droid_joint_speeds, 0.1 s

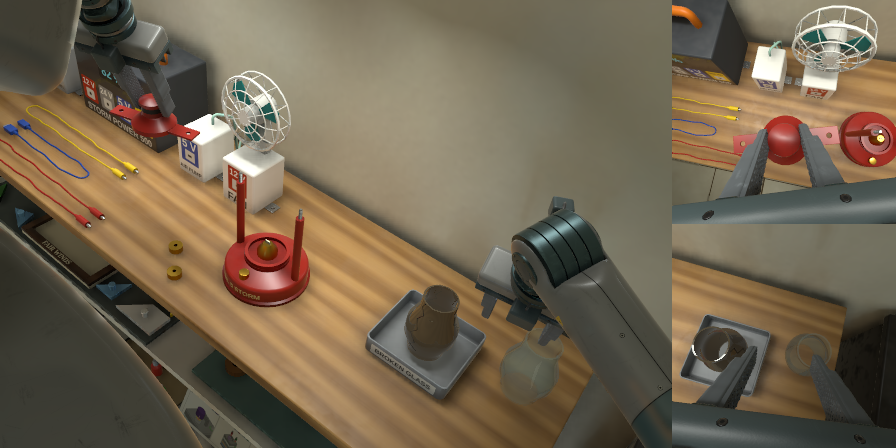R joints 62 33 -63 114 -131 94 58, 652 -130 163, 44 8 -90, 17 -99 -1, 72. L joints 84 82 -76 124 -106 86 61, 530 498 268, 37 13 -92, 34 -94 1, 41. Torso joints 769. Camera 44 -220 793, 61 42 -67, 64 -76 11

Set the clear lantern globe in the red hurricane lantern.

[-0.01, 0.13, 0.07, -0.05, 0.05, -0.01, -0.02, 0.44, 0.00, 0.00, 0.00, -0.01, 0.00, -0.01, -0.01, 0.76, 0.000]
